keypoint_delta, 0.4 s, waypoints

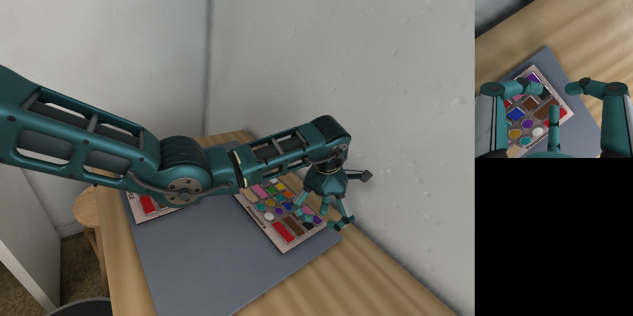R 258 415 353, 15 96 -25, -51 -14 -85, 40, tips 0 -28 137, 24 14 136, -24 14 136. Base. Camera 476, 7 58 81, 99 -12 0

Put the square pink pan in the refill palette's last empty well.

R504465417496500488490501503t500500500i500500500m500500500 B500500500
